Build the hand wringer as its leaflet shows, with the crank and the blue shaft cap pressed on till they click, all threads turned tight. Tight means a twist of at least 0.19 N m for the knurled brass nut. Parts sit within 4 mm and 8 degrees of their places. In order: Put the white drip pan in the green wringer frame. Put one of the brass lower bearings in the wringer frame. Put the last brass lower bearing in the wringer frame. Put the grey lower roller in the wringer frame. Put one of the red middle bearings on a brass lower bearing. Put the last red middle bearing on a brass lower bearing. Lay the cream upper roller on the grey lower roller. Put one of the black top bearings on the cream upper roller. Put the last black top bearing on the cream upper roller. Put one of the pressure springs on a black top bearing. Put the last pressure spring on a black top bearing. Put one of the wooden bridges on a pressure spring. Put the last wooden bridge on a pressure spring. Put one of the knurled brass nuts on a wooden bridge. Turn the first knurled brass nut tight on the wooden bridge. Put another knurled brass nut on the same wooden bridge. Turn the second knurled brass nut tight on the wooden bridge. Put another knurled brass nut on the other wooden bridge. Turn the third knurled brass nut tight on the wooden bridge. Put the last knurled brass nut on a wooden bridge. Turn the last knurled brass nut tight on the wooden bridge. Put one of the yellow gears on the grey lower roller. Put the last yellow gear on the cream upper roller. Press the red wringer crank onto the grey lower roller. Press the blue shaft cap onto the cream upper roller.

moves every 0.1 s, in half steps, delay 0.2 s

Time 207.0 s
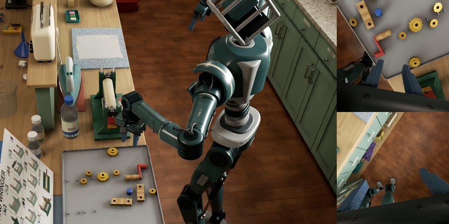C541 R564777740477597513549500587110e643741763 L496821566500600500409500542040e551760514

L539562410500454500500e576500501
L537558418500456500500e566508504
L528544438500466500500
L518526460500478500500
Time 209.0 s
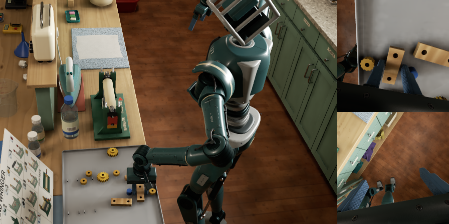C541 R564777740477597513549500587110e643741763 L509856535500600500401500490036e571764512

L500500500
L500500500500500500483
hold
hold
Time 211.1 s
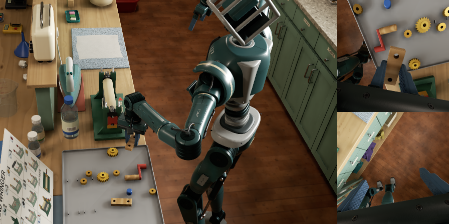C541 R564777740477597513549500587110e643741763 L496821575500600500406500533026e546761515

L466436598500530500500
L466436598502530501500
L466440598502532501500
L465444600500532500500e418462586
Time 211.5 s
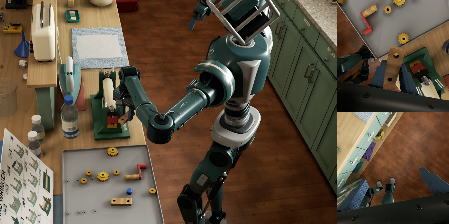C541 R564777740477597513549500587110e643741763 L489807597500600500416500554026e522756526

L464458606500532500500e425458595
L462474612500532500500
L460486615502532501500
L460494617502532501500
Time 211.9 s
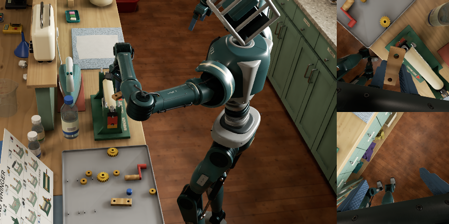C541 R564778740477597513549500587110e643741763 L481796619500600499431501573026e504748544

L460500617502532501500
L460502617502532501500
L460502617502532501500
L460502617500532500500
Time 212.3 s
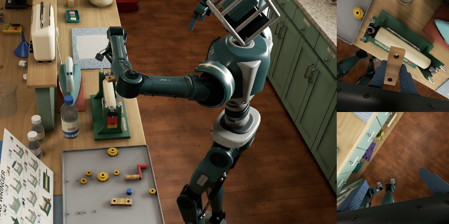C541 R564777740477597513549500587110e643742763 L473795645501600500451501587026e493744569

L461502613500530500500
L464502604501528503500
L471502577501522503500
L481502550502514501500
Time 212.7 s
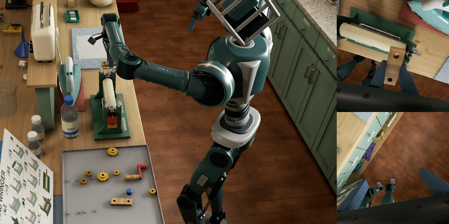C541 R564777740477597513549500587110e643742763 L465795670502600499472501596026e490744596

L488502523502506501500
hold
hold
hold
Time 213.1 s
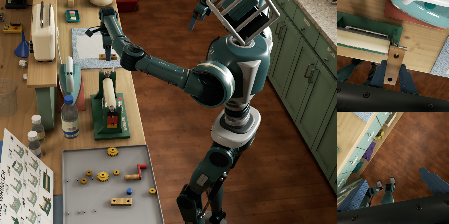C541 R564777740477597513549500587110e643742763 L461795679501600500481500598026e493745611

L500500500
hold
L500502500
L498508499
L498522499501500503500
L498536499
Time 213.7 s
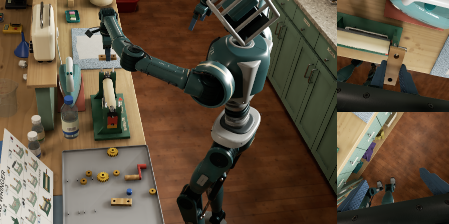C541 R564777740477597513549500587110e643742763 L461795679501600500481500598026e493745611

L500538500
L500532500
L500520500
hold
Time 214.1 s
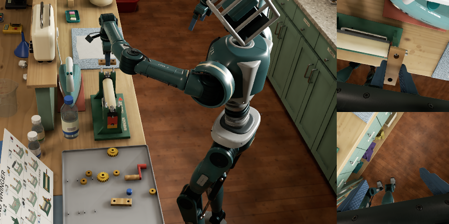C541 R564777740477597513549500587110e643742763 L461803679500600500481500598026e492748610

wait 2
L500502500500498500500
L500506500
L500508500
L500510500
